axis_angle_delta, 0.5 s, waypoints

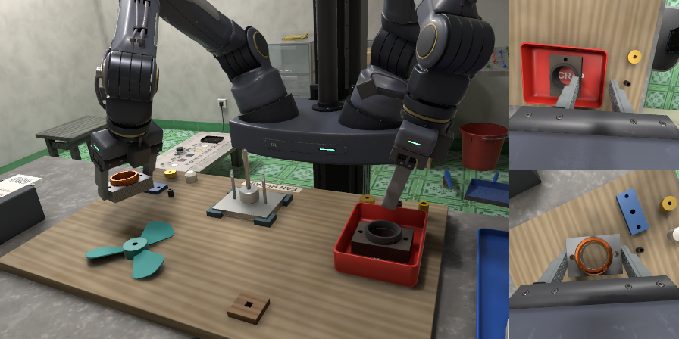R 549 -207 84, -11 -41 -91, -95 31 -2, 80. L 461 253 89, 1 -28 -96, -100 -2 0, 47. Base. Camera 1042 336 386, -80 -44 -40, -44 89 -9

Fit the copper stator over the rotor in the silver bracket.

right position: -5.4 11.5 6.9; rotation: 0.08 -0.01 -1.00 44.4; gripper: 6.7
left position: -7.2 0.4 -2.1; rotation: 1.00 0.02 -0.01 16.2; gripper: 2.1
base: 0.0 0.0 0.0
